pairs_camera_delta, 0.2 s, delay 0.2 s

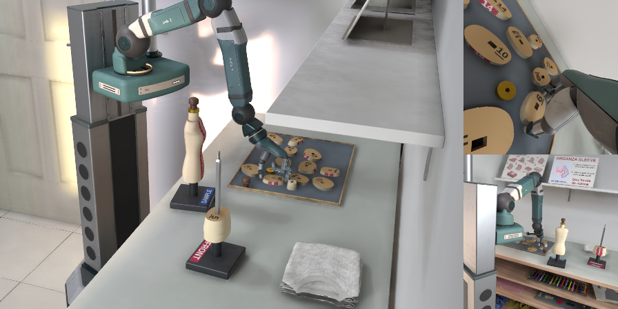R 140 75 1852, -6 97 24, 98 10 -16, 44, tips 14 6 124, 15 88 125, 6 44 69. Base. Camera 861, 3 -91 -42

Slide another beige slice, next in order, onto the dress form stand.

position x=+0 y=+0 z=+0 rotation rx=+15.2 ry=+24.9 rz=+4.3 grip=-15 thumb thumb_x=+1 thumb_y=+4 thumb_z=+0 index index_x=+0 index_y=-4 index_z=+0 middle middle_x=+0 middle_y=+0 middle_z=+0 | base forward=+0 left=+0 turn_left=+0.0
